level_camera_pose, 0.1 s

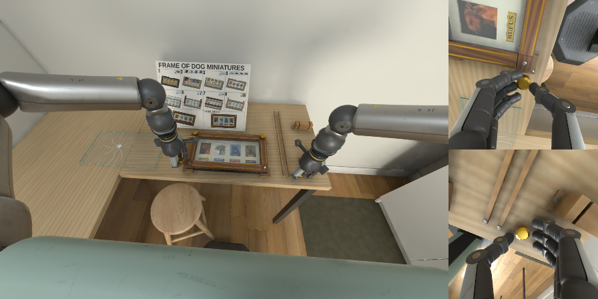R 318 627 319, 1 100 1, 87 -2 48, 31, tips 0 -25 144, 23 23 146, 0 23 147, -23 24 147. L -182 576 360, 0 100 3, 4 3 -100, 18, tips 0 19 145, 23 -10 146, 0 -17 146, -23 -9 146. Base. Head 4 54. Camera 645, 0 82 58, 100 0 0
R580657330501600501587498548031t500500500i500500500m500500500r500500500 L454644340500600503504503400018t500500500i500500500m500500500r500500500 B500500500 E500500

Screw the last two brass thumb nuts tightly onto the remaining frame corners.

R580657330502600501588498548024t500504501i500495500m500495500r500495500 L454644340500600503504503400003t500494498i500502499m500506498r500499500 E499500
